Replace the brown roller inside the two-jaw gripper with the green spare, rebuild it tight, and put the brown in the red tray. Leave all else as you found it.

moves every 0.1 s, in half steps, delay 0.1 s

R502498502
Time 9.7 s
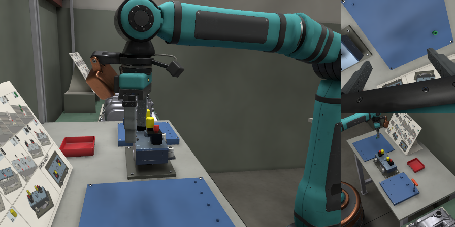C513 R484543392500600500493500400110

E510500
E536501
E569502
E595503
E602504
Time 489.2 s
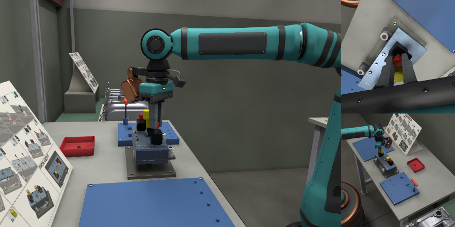C513 R492554441500600500452500412015

R500518500
hold
hold
R503508501
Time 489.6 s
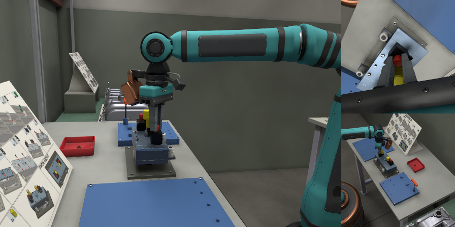C513 R492556441500600500452500412015

hold
R503502501
R503496501
R503494501
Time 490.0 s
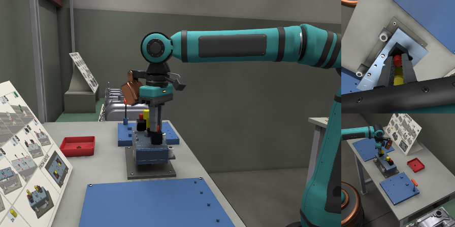C513 R492556441500600500452500412015

hold
R502494499
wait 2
R503498501
hold
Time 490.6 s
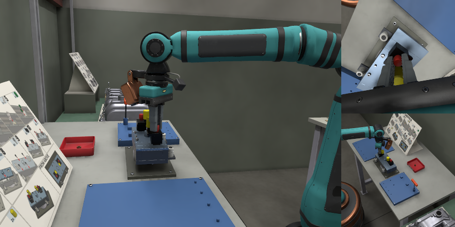C513 R492556441500600500452500412015

hold
hold
R502498499500500500515
hold
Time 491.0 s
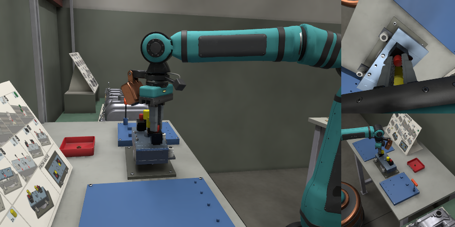C513 R492555441500600500452500412028

hold
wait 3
R503474501
R503450501
R504418500
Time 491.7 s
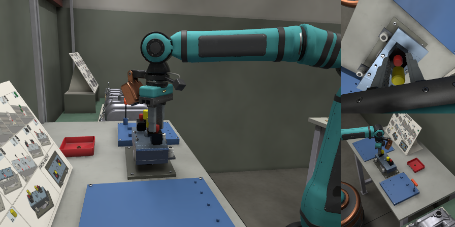C513 R492552441500600500452500412030

R510400501
R525392504
R541396507500500500540
R546416509500500500540
